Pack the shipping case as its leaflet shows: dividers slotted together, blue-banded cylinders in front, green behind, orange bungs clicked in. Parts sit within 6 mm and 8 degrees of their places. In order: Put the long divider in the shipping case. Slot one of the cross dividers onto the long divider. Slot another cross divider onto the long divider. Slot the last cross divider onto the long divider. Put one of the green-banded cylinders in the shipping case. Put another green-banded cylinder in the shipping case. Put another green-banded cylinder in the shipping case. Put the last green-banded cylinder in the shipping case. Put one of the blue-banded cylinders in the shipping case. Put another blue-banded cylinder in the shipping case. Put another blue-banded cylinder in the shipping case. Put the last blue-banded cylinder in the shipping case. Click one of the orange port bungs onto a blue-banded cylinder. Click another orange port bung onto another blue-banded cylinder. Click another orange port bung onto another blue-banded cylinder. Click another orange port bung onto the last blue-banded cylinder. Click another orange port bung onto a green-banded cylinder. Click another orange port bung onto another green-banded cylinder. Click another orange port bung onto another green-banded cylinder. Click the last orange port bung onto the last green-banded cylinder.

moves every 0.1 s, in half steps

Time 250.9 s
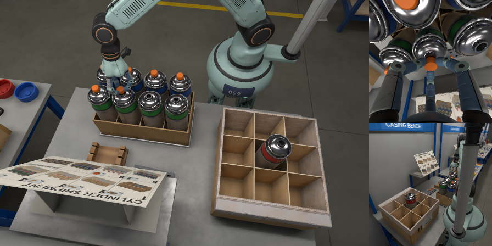C562 R435683386496598483558489419022t500481646i518510646m484509646e512581417

hold
Rt500508497i489492494m508496496
Rt500509496i487491493m510495495
Rt500507497i490493495m508496497
Rt500502499i497498499m503499499
R500500500t500499500i501501500m499501500
Rt500497500i503502500m497502500
R500498500t500495500i504502500m495503500
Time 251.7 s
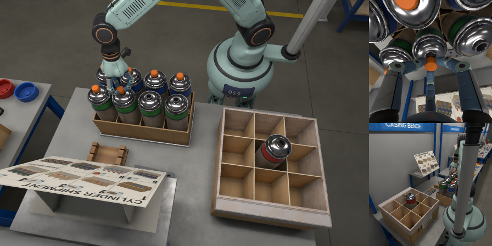C562 R435683386496598483558489419025t500480646i519510647m483510646e511581417

Rt500493500i505503500m494503500
R498496499t500495500i503502500
R498490499
R500484500
R502478501
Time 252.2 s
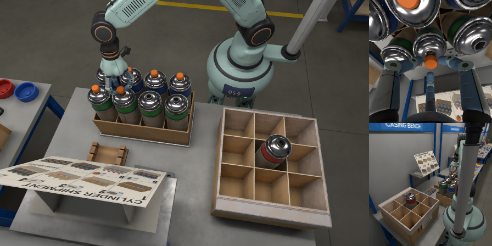C562 R434681385496598483558489419037t500473646i523513646m477513646e512581417

R502478501501500498500
R500486500
hold
hold
hold
